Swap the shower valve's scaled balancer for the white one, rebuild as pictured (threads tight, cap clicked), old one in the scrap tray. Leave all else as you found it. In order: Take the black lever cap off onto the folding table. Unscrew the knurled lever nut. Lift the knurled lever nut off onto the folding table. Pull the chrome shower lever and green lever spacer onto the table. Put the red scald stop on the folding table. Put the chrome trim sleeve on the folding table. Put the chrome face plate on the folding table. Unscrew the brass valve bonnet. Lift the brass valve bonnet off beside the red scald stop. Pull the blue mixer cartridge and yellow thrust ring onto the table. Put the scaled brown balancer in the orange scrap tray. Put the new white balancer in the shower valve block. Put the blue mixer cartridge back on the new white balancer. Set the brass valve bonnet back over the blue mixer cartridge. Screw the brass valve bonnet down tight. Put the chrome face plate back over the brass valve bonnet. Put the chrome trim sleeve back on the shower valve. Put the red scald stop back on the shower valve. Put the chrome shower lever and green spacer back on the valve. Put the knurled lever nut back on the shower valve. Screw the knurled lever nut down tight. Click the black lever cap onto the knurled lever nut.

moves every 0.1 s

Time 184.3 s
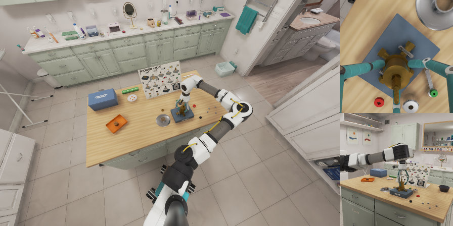C559 R529715392499600500453499588050t500469700i527516699m474516699e595635331 E441558

hold
hold
R500498498t500504500i498499501m501499501
R500498498500501500500t500506500i497498501m503497501
Ri496498500
Rt500504500i495497500m505497500
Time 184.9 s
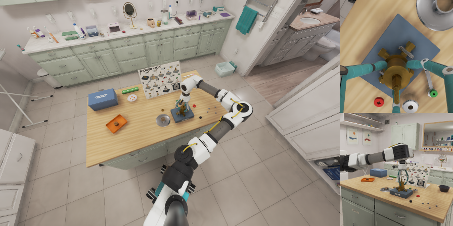C559 R529715392500600500454499589042t500473700i524514700m476514700e595635331 E441558

Rt500505498i494496498m506497498
R500499499500501500500t500513496i485491495m516491495
R500499499500506500500t500521493i476486491m525486490
R500498499500514500500t500522493i474485490m526485490
R500498499500533500500
R500498499500551500500t500520494i474487491m524484491e497497502
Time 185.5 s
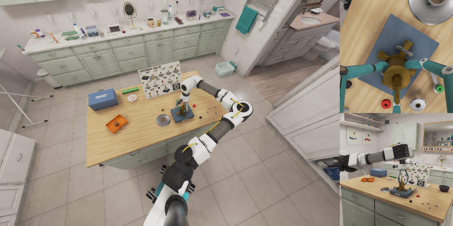C559 R530715392500600500474500597038t500475699i523512699m478514699e595634331 E441558

R500498499500564500500
R500498499499569500500
R500498499499571500500
R500498499500571500500
R500498499500571500500e496490500
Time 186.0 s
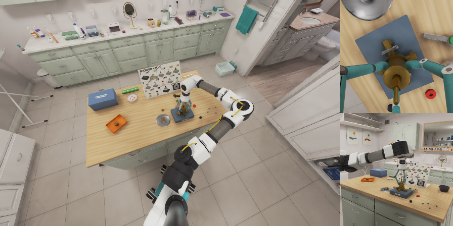C559 R530715392500600500566500575038t500475699i523513699m478513699e594630330 E441558

R500498499500571500500
R501498499500572500500
R501498499500572500500
R501498499500571500500e495489500
R501498499500571500500
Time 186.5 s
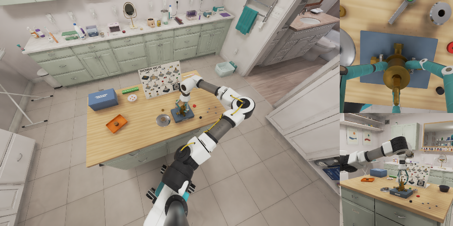C559 R530715392500600500599500483038t500475699i523513699m477513699e592624330 E441558

R501498499500571500500i474488491
R501498498500571500500
R501498498500571500500
R501498498500571500500
R501498498500571500500e490484500
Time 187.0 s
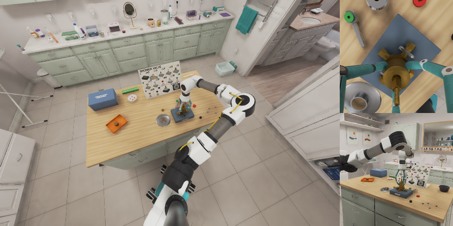C559 R530716392500600500546500411038t500475699i522513699m477512699e589617329 E441558

R500498498500571500500
R500498498500572501500
R500498498500572501500
R500498498500571500500i475486490m526485490
R500498498500571500500
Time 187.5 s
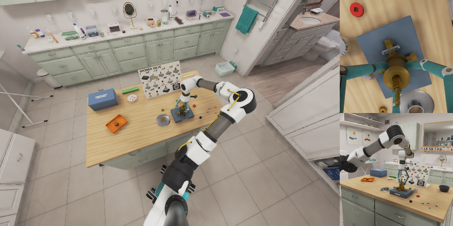C559 R530716392500600500440500420038t500475699i522513699m477513699e583607328 E441558

R500498498500571500500
R500498498500571500500e480479500
R500498498500571500500
R500498498500571500500
R500498499500571500500
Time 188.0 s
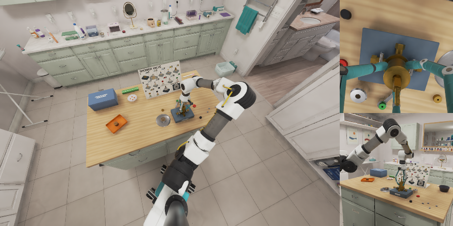C559 R530716391500600500400500499038t500475699i522513699m477513699e573597327 E441558

R500498499500568500500
R500498499500549500500
hold
hold
hold
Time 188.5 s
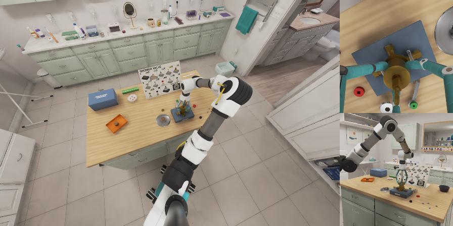C559 R530716392500600499419501558038t500475699i523513699m478513699e565590327 E441558

hold
R500498499501497500500t500515496i480490494m519488494
R500498499501491500500t500505499i493497498m507496498
R500498499500474500500t500499500i501500500m500501500e518515504
R500498499500455500500t500499500i501500500m499501500
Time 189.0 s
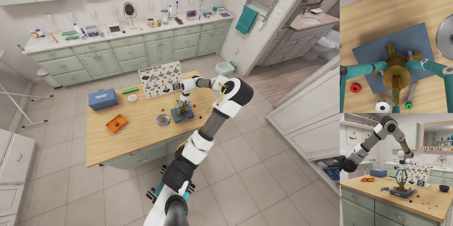C559 R530715392500600500410500545041t500473699i524514699m476513699e567591327 E441558

R500498499500441500500t500499500i502500500m499501500
R500499498500435500500t500499500i502501500m499502500
R500499498500434500500t500498500i502501500m498502500
R500499498500433500500
R500499498500433500500
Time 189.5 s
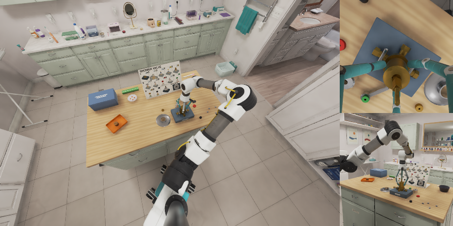C559 R530716392500600500411500455047t500471699i526515699m474515699e578601327 E441558

R500498499501433500500t500499500
R500499499501434500500t500498500m499500500
R500499499501434500500i501500500e518529505
R500499498500434500500
R500498498500433499500
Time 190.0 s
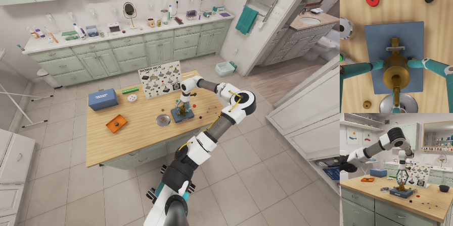C559 R530715392499600500485500401049t500469699i527515699m473515700e586611328 E441558

R500498498500433499500
R499498498501433500500
R500499499501434500500
R500499499501434500500
R500499498500434500500
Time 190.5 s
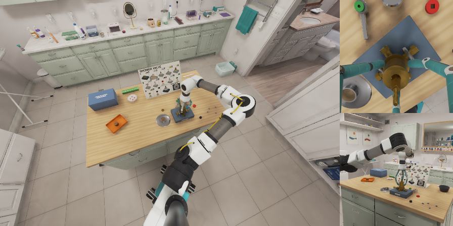C559 R530715392500600500565500424049t500469699i527515699m473515700e590619329 E441558

R500499499500437500500e507520505
R500498498500454500500
hold
hold
hold
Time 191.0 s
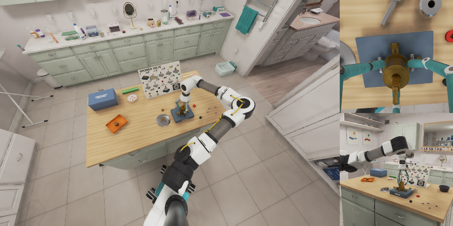C559 R530715392500600500597500474049t500469699i527515699m473515700e592624329 E441558

R500499499
hold
Rt500504500i496498500m504498500
R499499499500501500500
Rt500504500i496498500m504498500
Rt500499500i496498500m504498500
Rt500509498i489493497m512493497
Rt500519495i477487492m524486492
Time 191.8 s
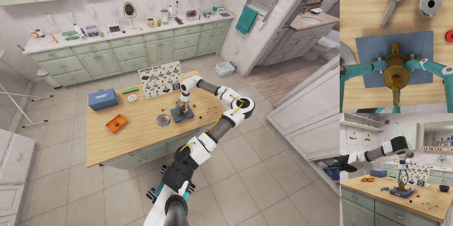C559 R529716392500600500596500473041t500472699i523513699m477513700e592624330 E441558

R500499499500503500500t500527491i467481486m533481486
R500498499500509500500t500525492
R500498499500524500500
R500498499500543500500i468482487m531480486
R500498499500557500500i468483487
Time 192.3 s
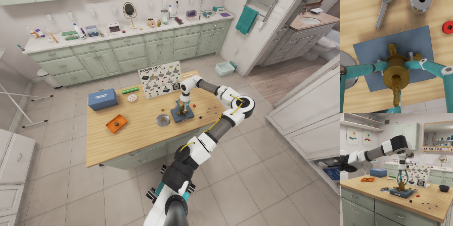C559 R529716392500600500588500452038t500475698i522512699m479514699e591622330 E441558

R500498498500560500500e493488500
R500498498500556500500
R501498498500548500500
R500498499500541500500
R500498499500534500500
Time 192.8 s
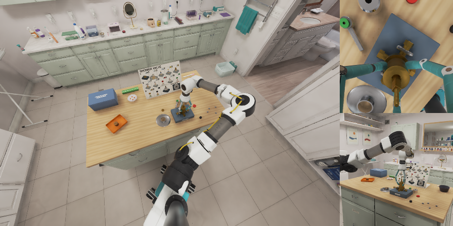C559 R530716392500600500530500405038t500475698i522512699m479514699e588616329 E441558

R500498499500529500500
R500498498500524500500
R500498498500522500500t500523493i467484487m531479486e498499502
R500498498500520500500
R500498499500520500500
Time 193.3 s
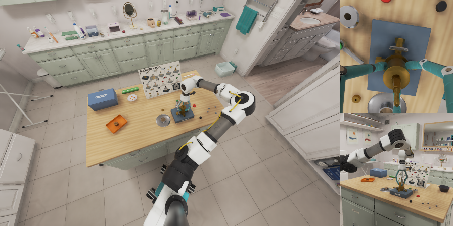C559 R530716392500600500497500400038t500475698i522513699m479514699e587613328 E441558

R500498499500519500500
R500498499500520500500
R500498498500520500500
R501498498500520500500i465486487m529477487
R501498498500520500500
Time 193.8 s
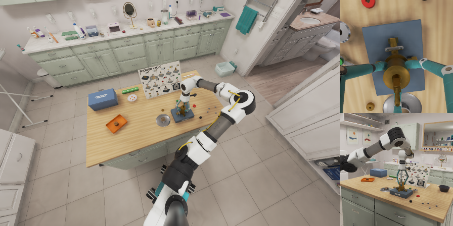C559 R529716392500600500467500406038t500475698i523511699m480515699e585611328 E441558

R501498498500518500500
R501498498500514500500i464488487m528475487
R500498499501510500500
R500498499501508500500
R500498499500508500500i464490487m527473486
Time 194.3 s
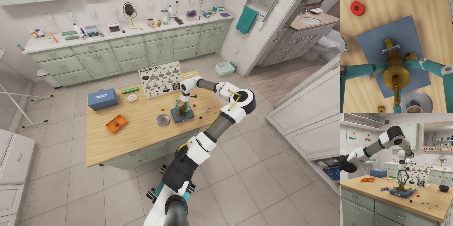C559 R530716392500600500450500414038t500475698i523511699m480516699e584608328 E441558

R500498499500508500500
R500498499500508500500i463491486
R500498499500507500500
R500498499500507500500
R500498499500508500500i463492487m526472486
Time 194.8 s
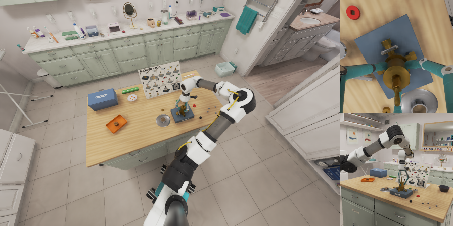C559 R529716392500600500442500419038t500475698i523511699m480515699e583608328 E441558

R500498498500508500500
R500498498500508500500i462493486m525471486
R500499499500500500500
Ri461495486m524469486
hold
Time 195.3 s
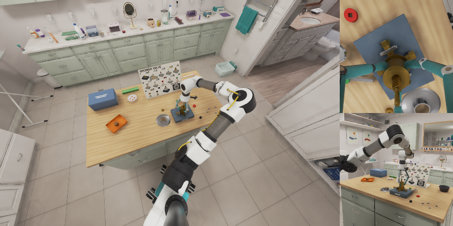C559 R530716392500600500439500421038t500475698i523511699m480516699e582607328 E441558

hold
hold
R500498499500500500500t500519494i467494489m523474489
Rt500508498i486498497m509489497
Rt500499500i501500500m499500500
R500496499i501501500m499500500
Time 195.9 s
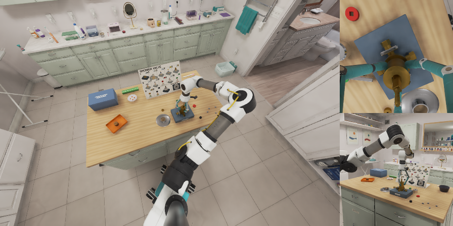C559 R530716392500600499441500420040t500474698i524511699m479517699e583607328 E441558

R500490498t500498500i501501500m498500500
R500480498500502500500t500498500i501502500m498500500
R500465498t500495500i503503500m496502500
R500451498t500489501i509506500m490504500
R499441498t500487501i511507500m488505500
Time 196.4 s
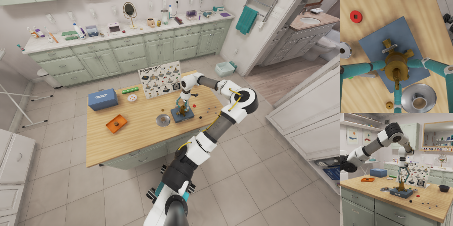C559 R530707392500600499439500421052t500467699i528515699m473519700e582604325 E441558

R498438498500499500500m490503500
R489449495500497500500i504503500
R476464490500494500500i501502500
R460483485500492500500
R447497481500491500500
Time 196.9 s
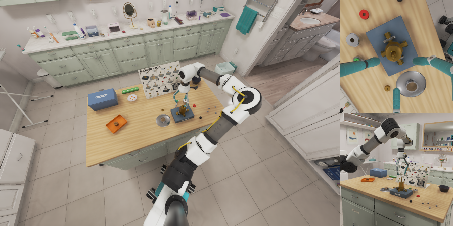C559 R523688390500600500443500418071t500458699i536521699m464522700e579598321 E441558

R440510479500490500500
R439519479500490500500
R442529480500490501500t500499500
R447536481500491501500
R453544483500491501500
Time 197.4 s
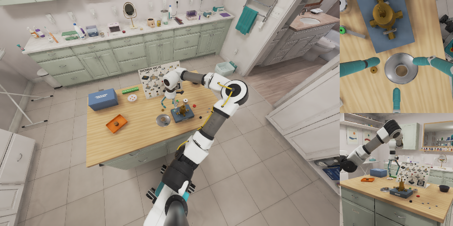C559 R499697382501600500455500410072t500457699i536521699m463522700e569598333 E441558

R460550485500491501500
R467556488500491501500e479527537
R475559490500491501500
R483558492501490501500
R489553494501491501500
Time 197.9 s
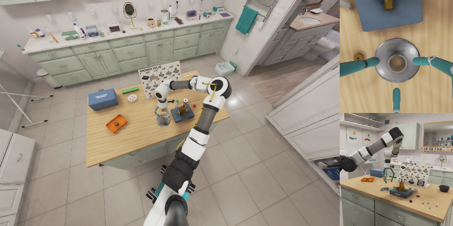C559 R486720378501600500468500405072t500457699i536521699m463522700e559607347 E441558

R494542496501493501500
R497530497
R499517498
hold
hold
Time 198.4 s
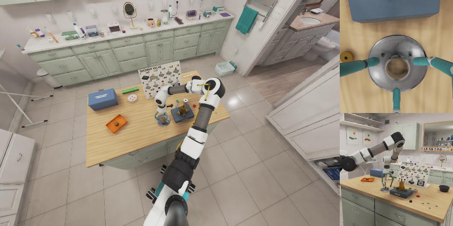C559 R484733377500600500474500404072t500457699i536521699m463522700e556613352 E441558

hold
R501505498t500503500i498499500m502498500
R501510497t500505500i496497500m504497500
R501514497
R500512498t500505500i496497500m504497500
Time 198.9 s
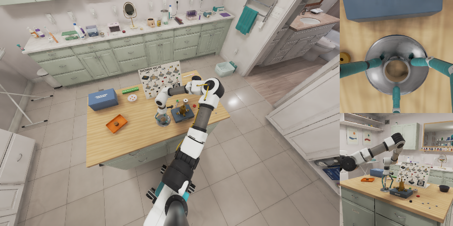C559 R484736377500600500474500404063t500462699i533519699m467519700e556614353 E441558

Rt500505500i496498500m504497500
Rt500505500i496498500m504497500
Rt500505500i496498500m505498500
Rt500505500i496498500m505498500
Rt500505500i496498500m505498500
Rt500501500i499500500m501499500
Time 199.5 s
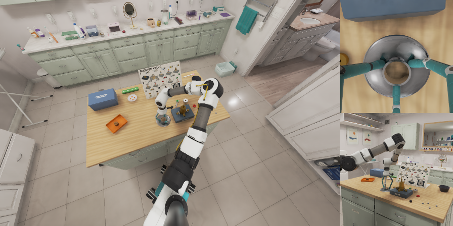C559 R484737377500600500474500404051t500468700i528516700m472516700e555615354 E441558

Rt500508498i490494498m511493497
Rt500516495i480488494m521488493
R501496498t500522493i473484491m527484490
R501491498t500521494
R501477499500498500500t500520495
R502463499500496500500t500519495m526483491
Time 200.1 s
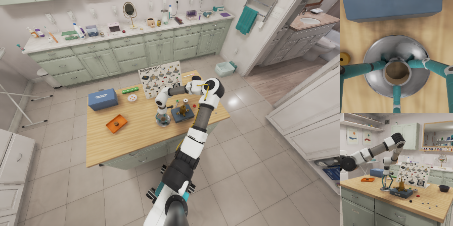C559 R484734377500600500474500403047t500471698i527516699m474516699e556614353 E441558

R505446500500494500500
R508436501500493500500
R514431503500492500500
R520431505500492500500
R527434507500492500500
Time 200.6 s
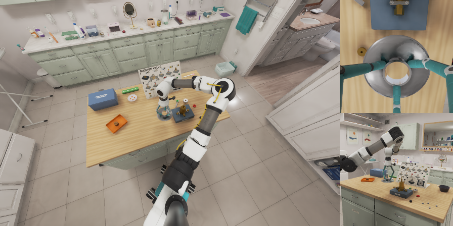C559 R489708378500600500485500401047t500471698i527516699m474516699e565605343 E441558

R534438509500493500500
R542444512500493500500
R549451514500493499500
R555460517500492499500
R560470518500492499500
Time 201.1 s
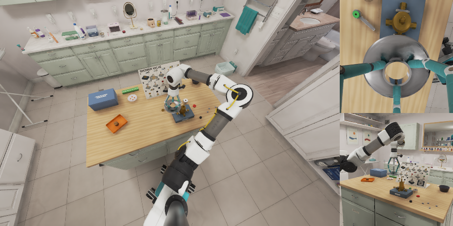C559 R508688385499600500495500400047t500471698i527516699m474516699e577602330 E441558

R562483519500492499500
R561496518500493499500
R549512514500493499500
R535524510500493499500i473485491m525482491
R519537504500493499500
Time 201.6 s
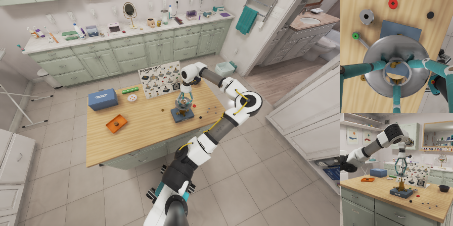C559 R528689391500600500505500400047t500471698i526516699m474516699e586607323 E441558

R508543501501493500500
R501540499
R499531498501497500500
R499517498
hold
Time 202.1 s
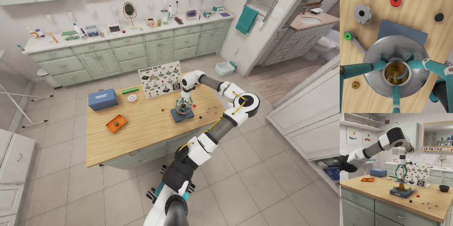C559 R530704391500600500512500401047t500471698i526516699m473515699e588612325 E441558

hold
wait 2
R500499499
R500499501499501500500
R500500501
R499501501
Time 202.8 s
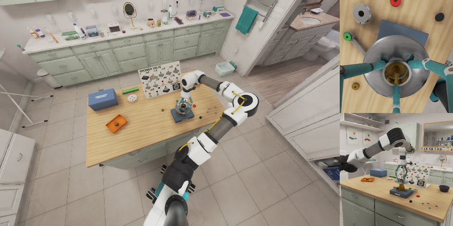C559 R530705392500600499511499401047t500471698i526516699m473515699e588612326 E441558

R499502499t500518496i475484491m526484491
R500502499
R500501498
R500501499
R500502498
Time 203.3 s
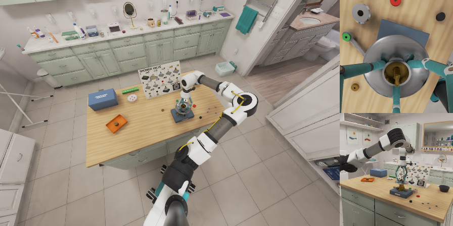C559 R530706392500600499511499401047t500470699i526515699m474515699e588613326 E441558

R500504499
R500505499
R500505499
R500506498
R500506498
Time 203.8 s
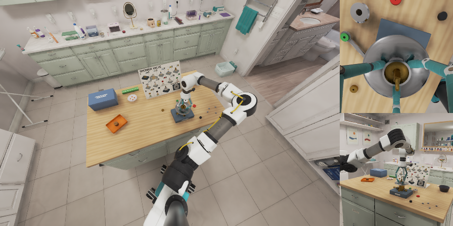C559 R530709392500600499511499401047t500470699i526515699m474515699e588613327 E441558

R500506499
R500505499
R500505499
R500506499
R500506499
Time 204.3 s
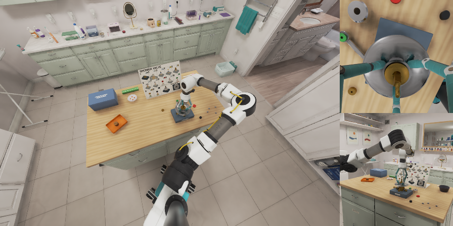C559 R530712392500600499511499401047t500470699i526515699m474515699e588614328 E441558

R500506499
R500506499
R500506499
R500506499
R500505499
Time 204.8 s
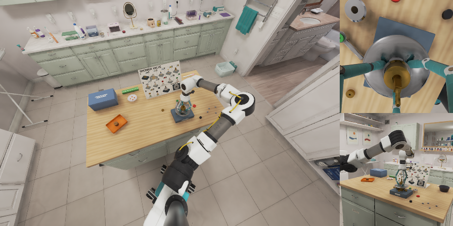C559 R530715392500600499511499401047t500470699i526515699m474515699e588615329 E441558

R500505499
R500505499
R500504499
hold
hold
hold
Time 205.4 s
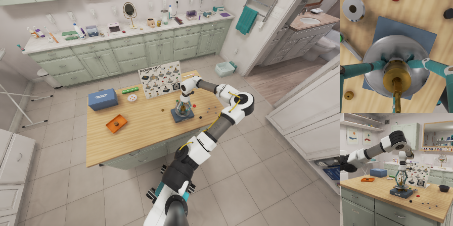C559 R530718392500600499511499401047t500470699i526515699m474515699e587616330 E441558

R500500499500499500500t500510498i487492496m514491496
Rt500501500i500500501m500500501
R500499499t500499500i501500500m499500500
R500497498t500498500i501500500m499501500
R500490498t500498500i502500500m499501500
R500479498500501500500t500497500i502501500m498501500
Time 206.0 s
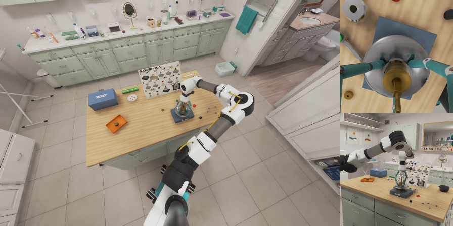C559 R530717392500600499512499401052t500468699i528516699m471517700e587615329 E441558

R500462499t500492500i507504500m493504500
R500447499t500491501i508505500m492504500
R500436499e500488490
R500433500500499500500t500497500
R503444509500496500500
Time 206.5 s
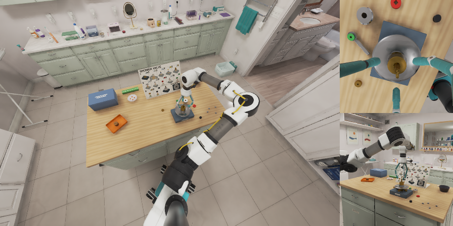C559 R530697392500600499511499401071t500458700i536521699m463521700e587610325 E441558

R507460522500493500500t500499500
R512481540500490500500
R515499554500489500500
R517517560500489500500
R516530559500489499500
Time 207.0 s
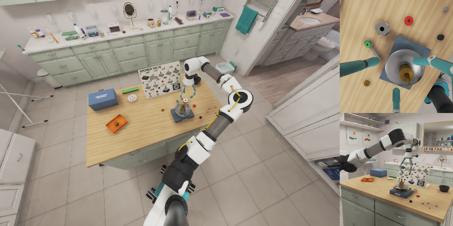C559 R534689409499600499524499403072t500457700i536521699m463521700e583613333 E441558

R515542551501489499500
R512551543502489499500
R510559533502489500500
R508563525502489500500
R506562516502489500500
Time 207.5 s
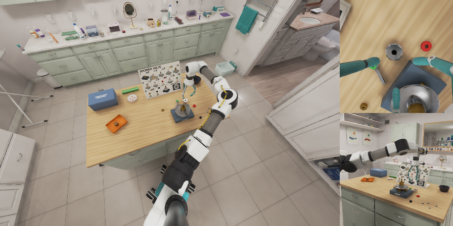C559 R539711427500600499539499408072t500457700i536521699m463521700e578627346 E441558

R503556510502490500500
R501545504501492500500
R500532501
R500519499
hold
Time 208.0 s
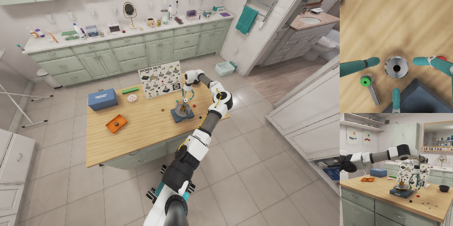C559 R540729430500600499548499412072t500457700i536521699m463521700e576635349 E441558

hold
hold
hold
R501505498t500505500i496497500m505497500
R501512498
